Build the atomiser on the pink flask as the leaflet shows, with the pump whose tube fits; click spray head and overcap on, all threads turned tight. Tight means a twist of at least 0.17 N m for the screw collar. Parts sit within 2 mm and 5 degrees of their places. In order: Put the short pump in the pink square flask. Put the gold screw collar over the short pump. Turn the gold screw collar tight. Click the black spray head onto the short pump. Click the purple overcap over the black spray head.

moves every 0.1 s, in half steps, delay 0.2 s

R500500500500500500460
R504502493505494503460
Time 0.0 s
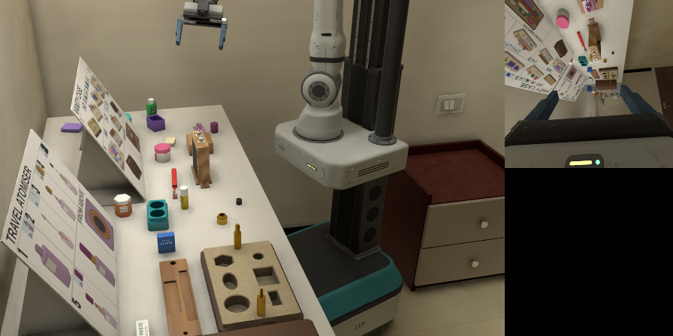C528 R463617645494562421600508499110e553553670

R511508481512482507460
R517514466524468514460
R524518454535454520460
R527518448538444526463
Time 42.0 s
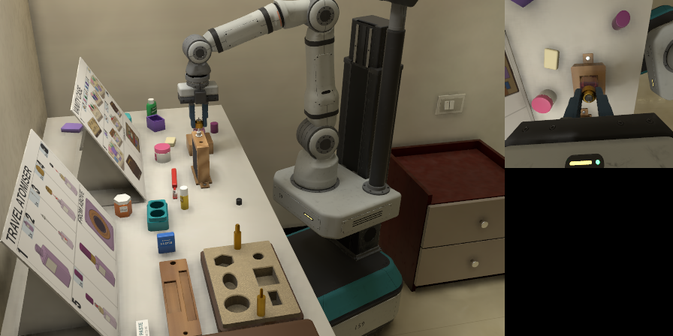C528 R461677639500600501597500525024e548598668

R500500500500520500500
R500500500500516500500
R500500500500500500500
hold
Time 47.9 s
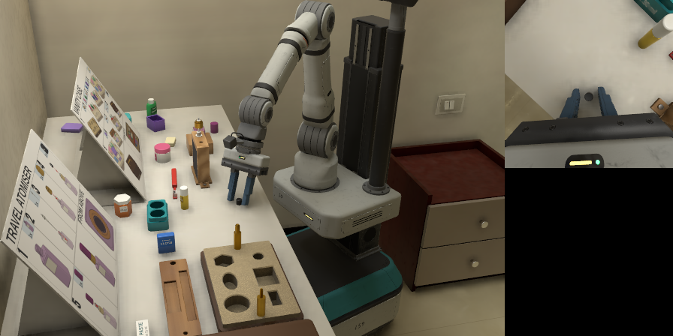C528 R492694559482593468413500550032e544600652

R500500500500500500468
hold
hold
hold
hold
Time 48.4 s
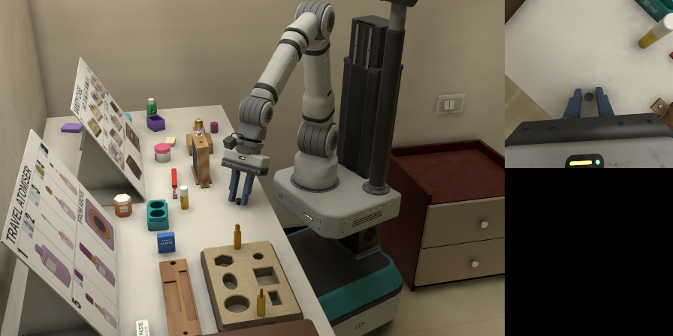C528 R492695559482593468413500550020e544600652

hold
R500492500
R499470502500502500500
R499442506499504502500
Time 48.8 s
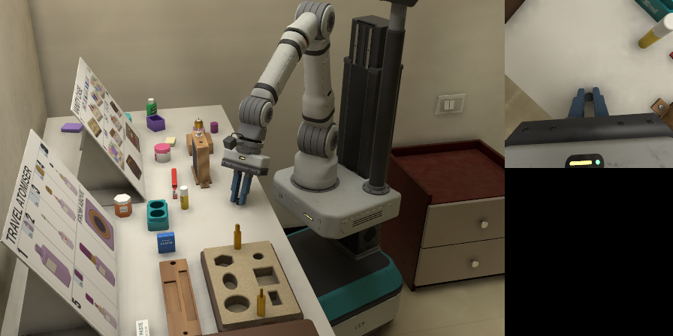C528 R492694559482593468413500550014e544599652

R496414516499510502500
R488402530500514500500
R479404550500518500500
R471416568500520500500
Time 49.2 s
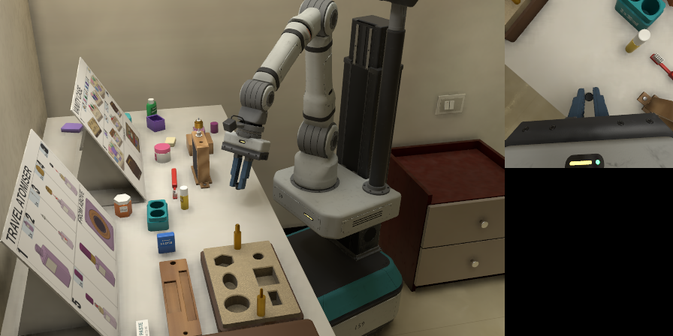C528 R491681562479592468416500554014e546599657

R466432584500522500500
R462452596500524500500
R458470603502524501500
R456482606502526501500
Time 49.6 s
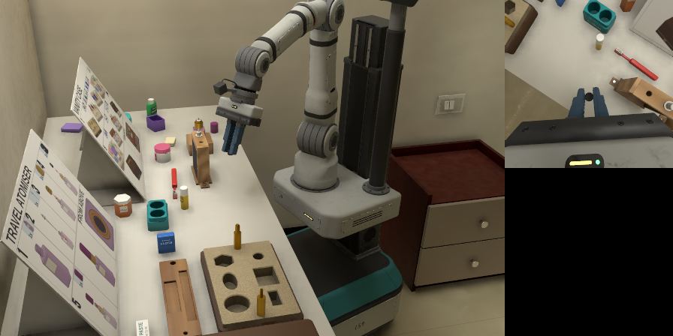C528 R485665576475592471424501565014e552597668

R456492606503526499500
R457498609503526499500
R457502609502524501500
R457504609502522501500
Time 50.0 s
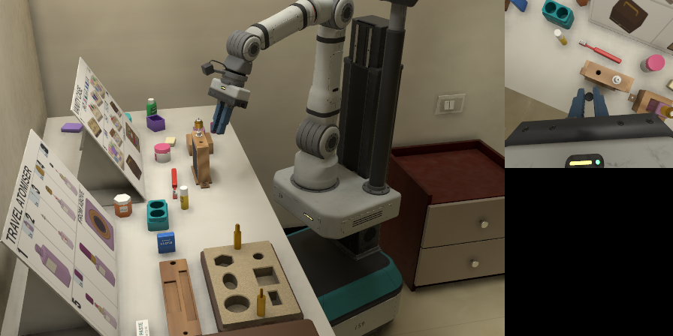C528 R475662601470593477439500579014e561598677

R457506609502520501500
R456508608503520499500
R456508606503516499500
R460510597502510501500
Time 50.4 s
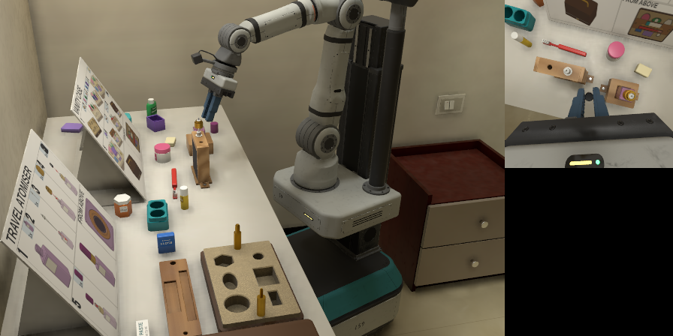C528 R468662620468593481449500586014e567599678

R472512571502506501500
R483516543
R492516518
R496512507
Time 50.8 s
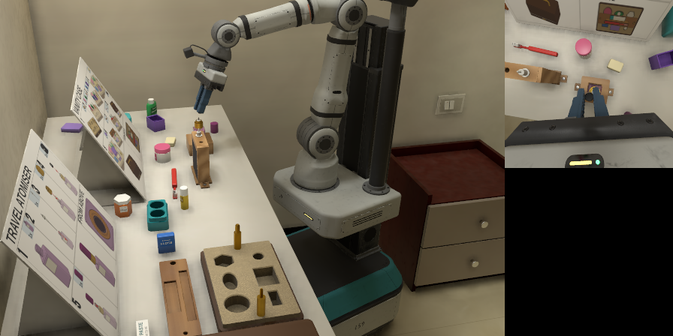C528 R461665638467593483455500590014e569599675

hold
hold
hold
R498508499
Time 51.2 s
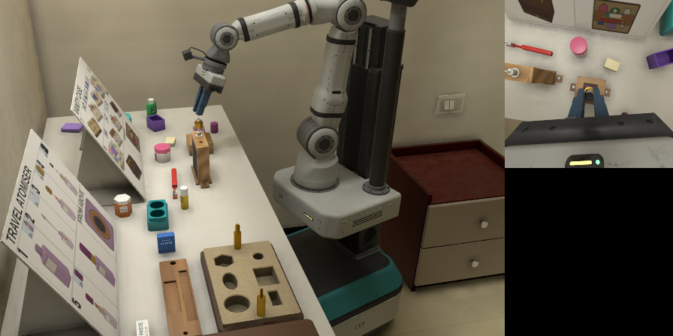C528 R460666639467593484456500590014e569599674

R497514498
R497518498
R498516499
R500516500
R500516500
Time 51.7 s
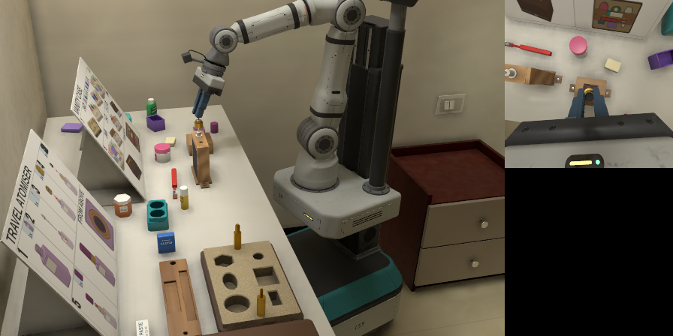C528 R460669639467593484456500590014e568598674

R500520500
R500524500
R499524502
R499520502
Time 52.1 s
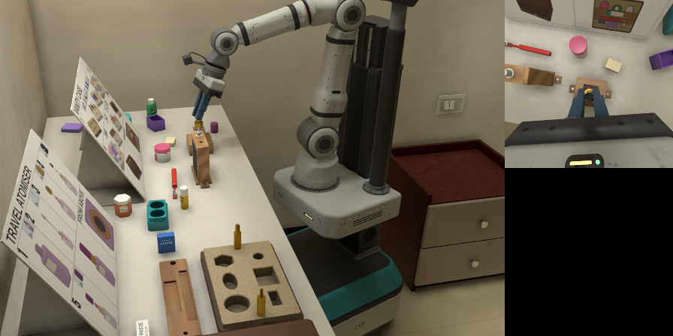C528 R460670638465592483456500590014e568598674

R500510500
R500500500
R499494502
R499488502
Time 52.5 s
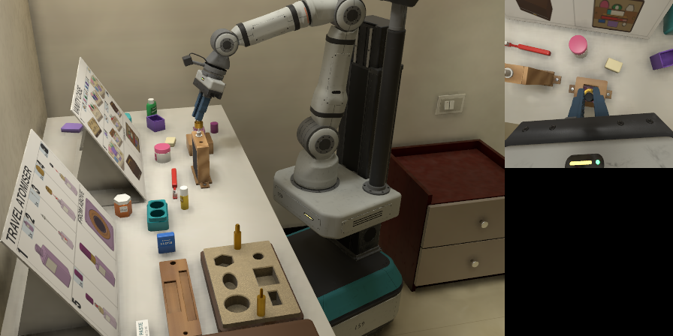C528 R460670638466593483456500590014e568599674

hold
R500494500
hold
hold
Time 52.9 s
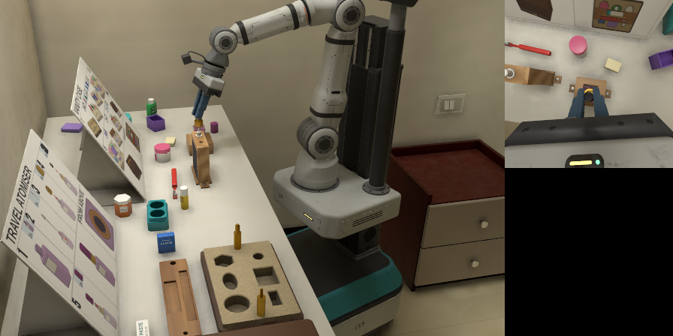C528 R460669639467593484455500590014e568599674

R500506500
R500512500
R500512500
hold
hold
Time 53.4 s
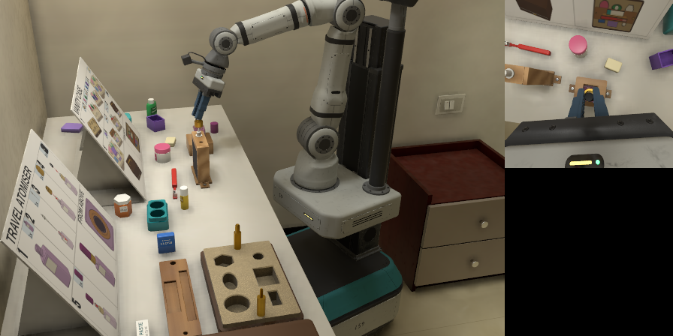C528 R460670639467593484455500590014e567598674

hold
R500502500500500500528
hold
hold
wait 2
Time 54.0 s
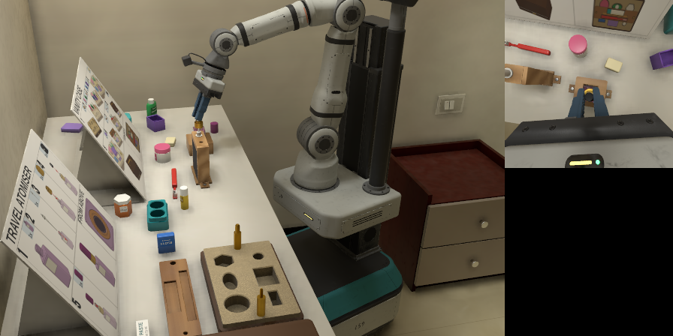C528 R460670639466593484455500590022e567598674

hold
hold
hold
R501488503
R502468505500502500500
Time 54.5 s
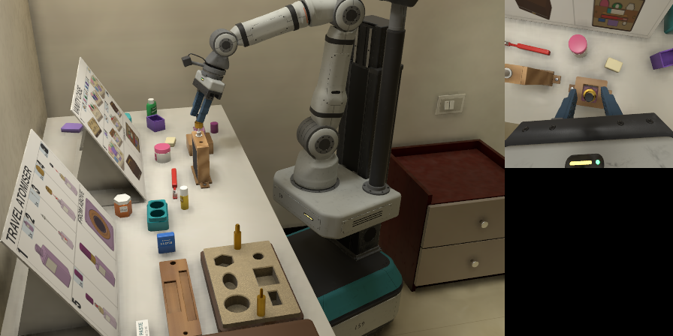C528 R460670639466593484455500590042e567598674

R507464529500510500500
R516482566499522497500
R523504591499530497500
R523518593501534498500
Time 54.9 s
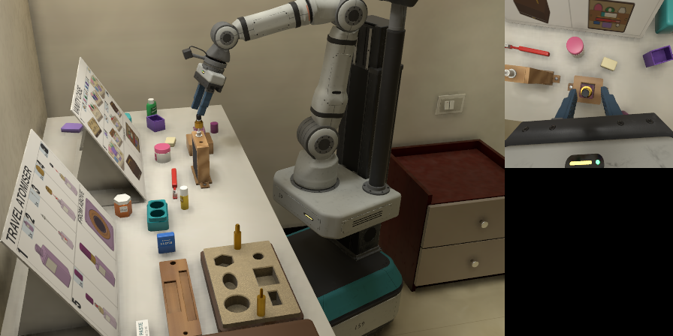C528 R461665645466593486462500593042e571599674

R522530588503536499500
R519540584501538498500
R517554576500536500500
R516570566500532500500
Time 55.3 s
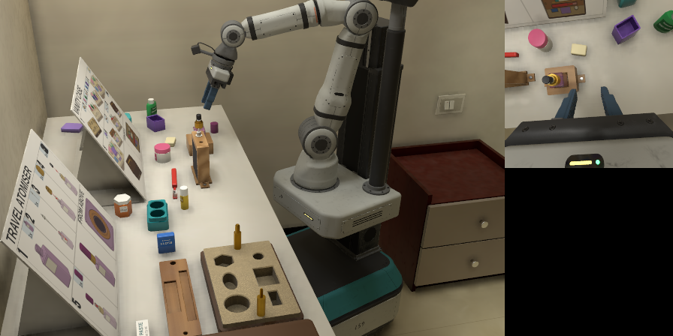C528 R466671663464593494486501599042e578601671

R513570546503524499500
R507556525503514499500
R502532508
R501514503500502500500
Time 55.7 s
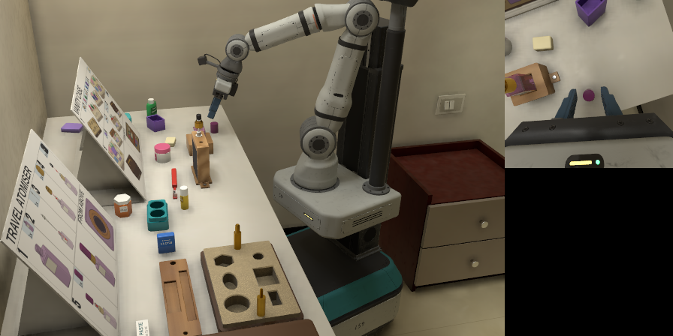C528 R468684673464593501503500600042e578600669

R500504500
hold
hold
R501502498
R501506498
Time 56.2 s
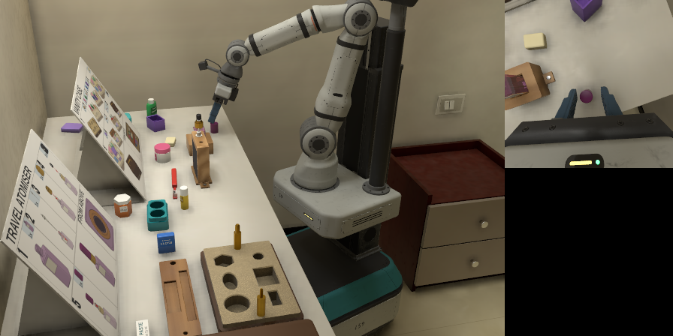C528 R468685673464593501504500600042e577600669

R502508497
R503510495
R504508493
R503510495
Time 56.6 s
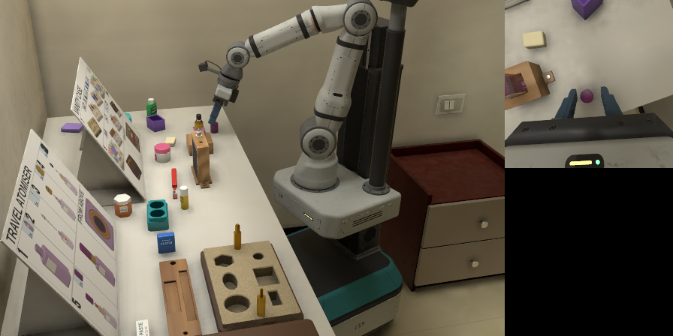C528 R469687673464593501504500600042e577600669

R502510497
R501512498
R501512498
R500512500
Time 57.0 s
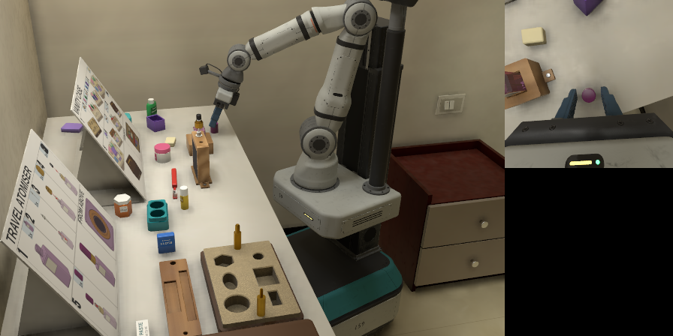C528 R469689672464593501504500600042e577600669

R500510500
R500510500
R500512500
R500512500
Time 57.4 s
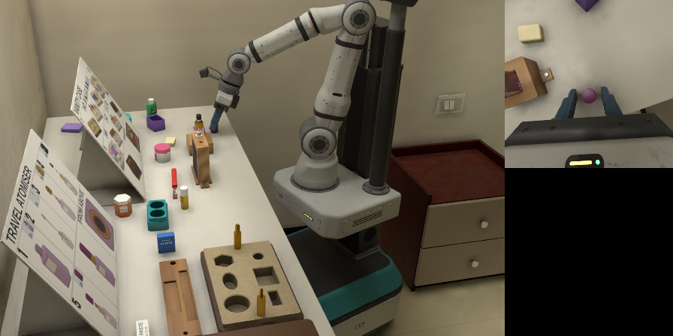C528 R469691672464593501504500600042e576600669

R500508500
hold
hold
R500500500
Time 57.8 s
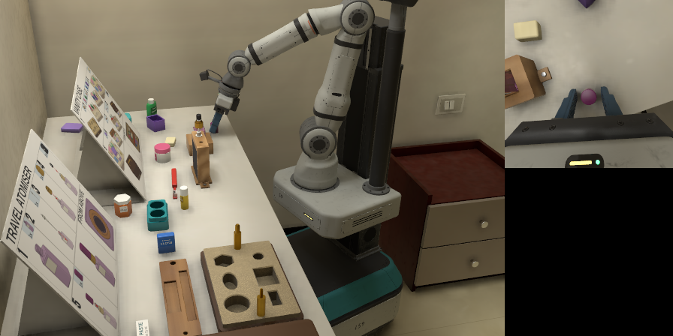C528 R469693672464593501504500600042e575600669

hold
R500500500500500500460
R500500500500500500460
R500500500500500500460
R500500500500500500461
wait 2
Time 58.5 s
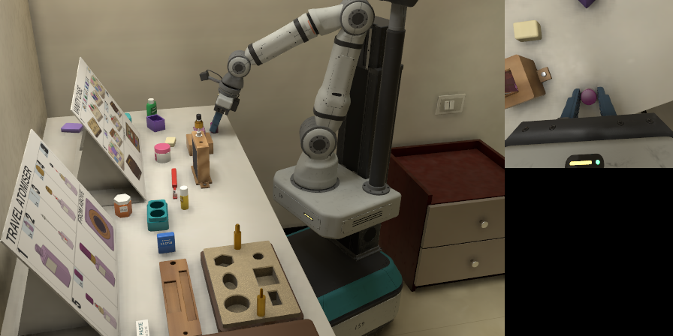C528 R469693672464593501504500600025e575600669

R500488500
R500466500500498500500
R498438495500494500500
R495414484500490500500
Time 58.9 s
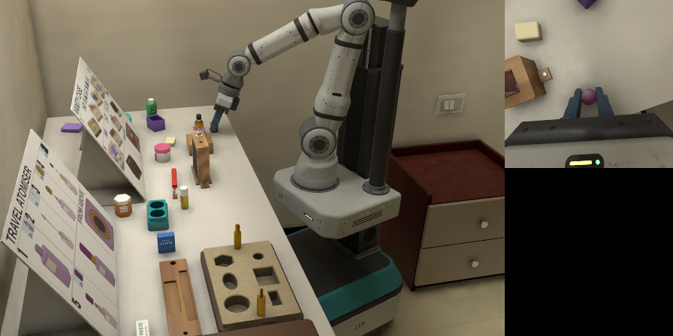C528 R469692672464593501504500600024e575600669

R492406466500486500500
R486410447500484500500
R480424429500484500500
R474442415498484499500
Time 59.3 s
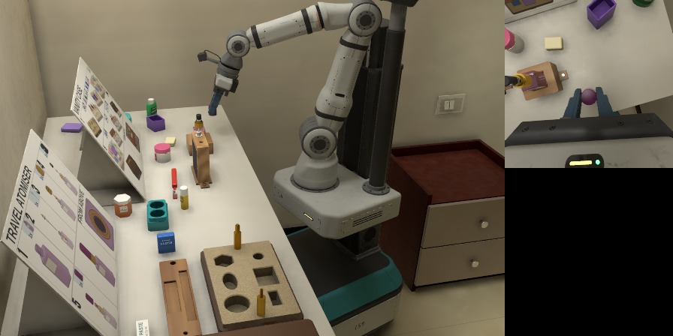C528 R468675667464593499496500600024e580601670

R475458406498484499500
R474468403498486499500
R477480418499490502500
R483496445
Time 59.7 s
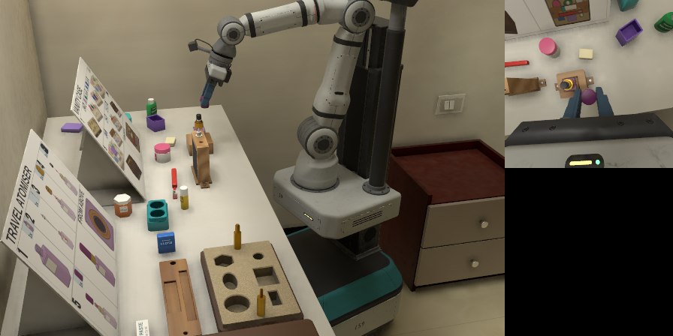C528 R463662647465593495484499599024e573599675

R492506470
R497510489498500499500
R499508497
hold
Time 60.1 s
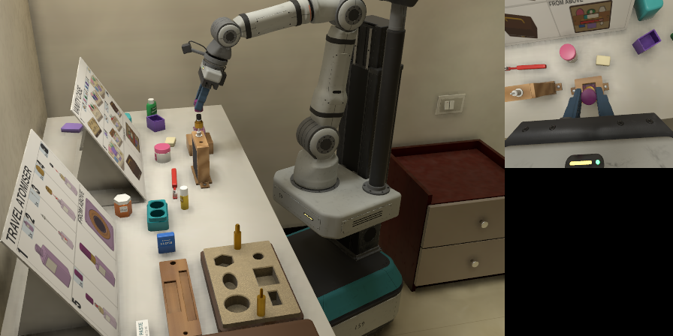C528 R460662639464593494482500598024e568599675

R500502500
hold
hold
R499510502
R499522502
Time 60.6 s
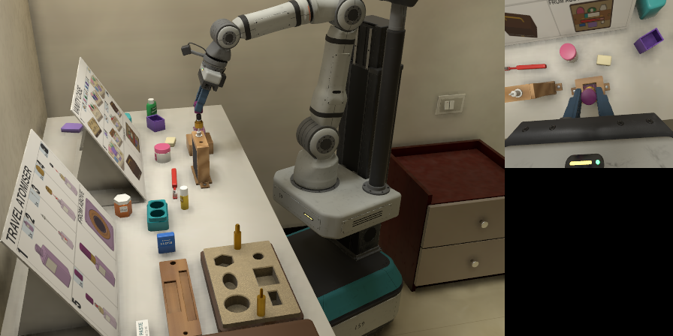C528 R460663639465593494482500598024e568599675

R499528502
R500526500
R500522500
R500518500
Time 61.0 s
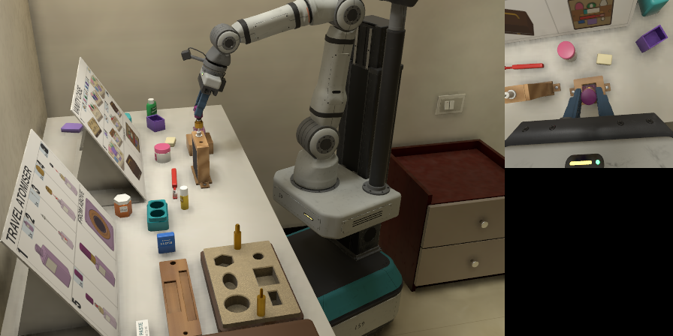C528 R460667639465593494482500598024e567599675

R500516500
R500516500
R500516500
R500520500
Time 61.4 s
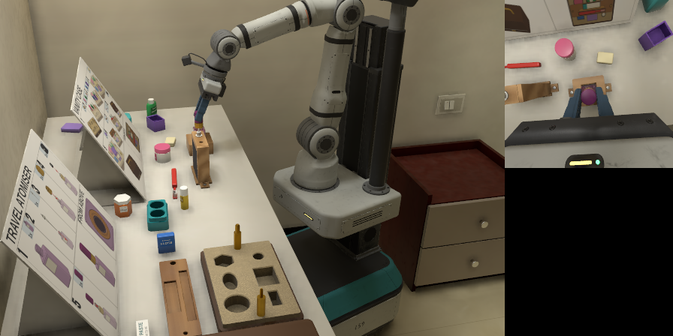C528 R460671639464593493482500598024e567598675

R500520500
R500518500
R500514500
R500506500
R500500500
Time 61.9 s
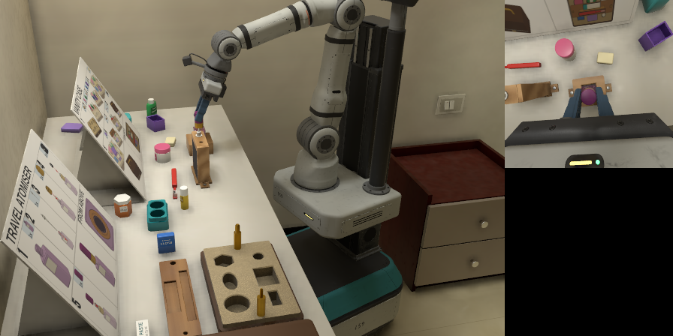C528 R460671639464593493482500598024e567598675

R500496500
R500494500
hold
hold
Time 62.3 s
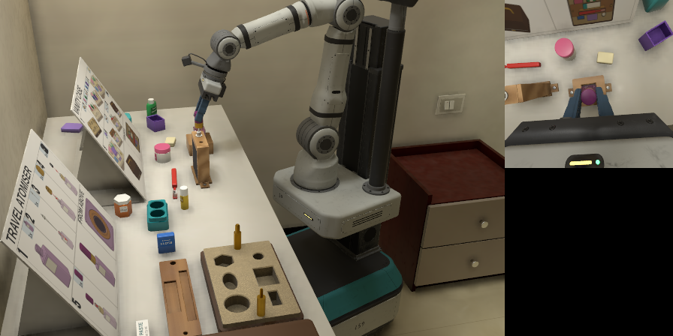C528 R460671639465593493482500598024e567599675

hold
R500502500
R500506500
hold
hold
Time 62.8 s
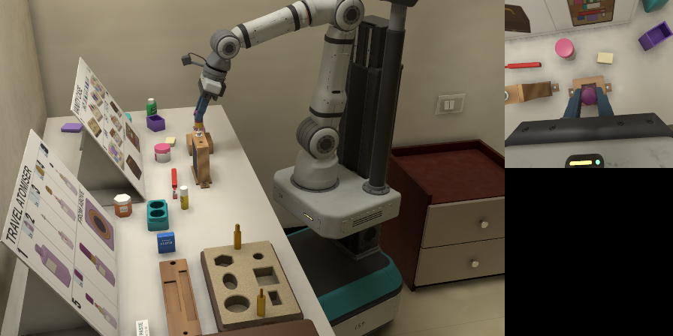C528 R460671639465593493482500598024e567598675

hold
R500500500500500500540
R500500500500500500540
R500500500500500500540
R500500500500500500540
R500500500500500500533
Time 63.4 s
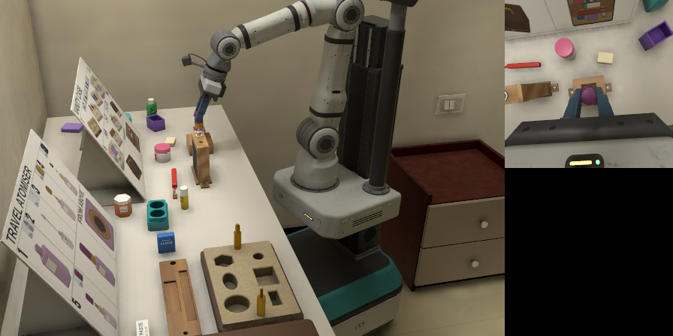C528 R460671639465593493482500598024e567598675

hold
hold
hold
hold
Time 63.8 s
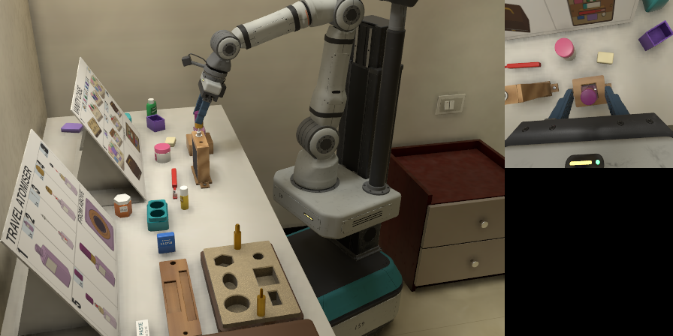C528 R460671639465593494482500598064e567598675

hold
R500492500
R502474501
R510450503
R523430508
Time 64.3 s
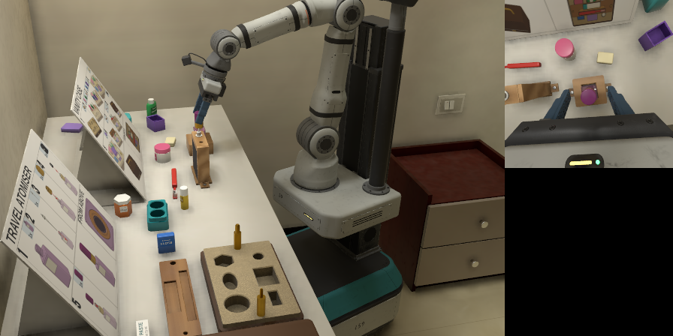C528 R460669639464593493482500598066e567598675

R541422514
R556428518
R555448517
R533474511
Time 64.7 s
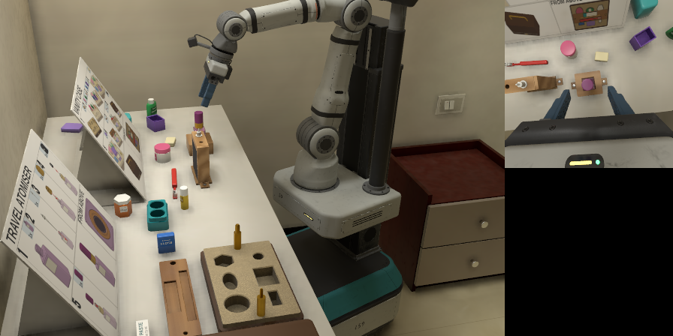C528 R466656641464593493482500598066e573600677

hold
hold
hold
hold
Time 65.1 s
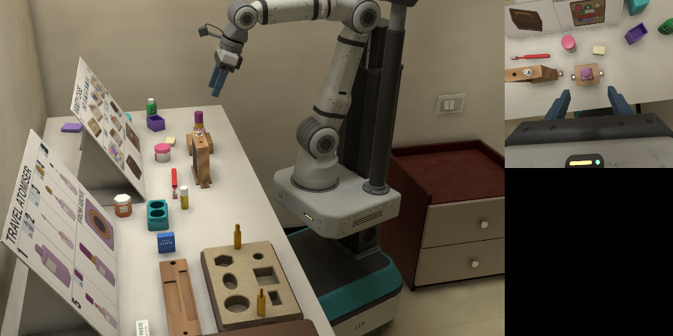C528 R472651643464593493482500598066e580601680

hold
hold
hold
hold
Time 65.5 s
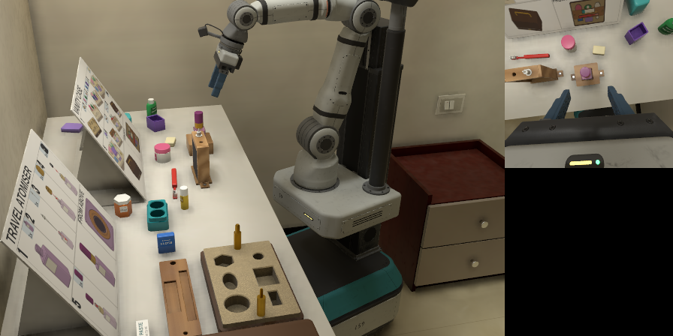C528 R472651643464593494482500598066e580601680

hold
hold
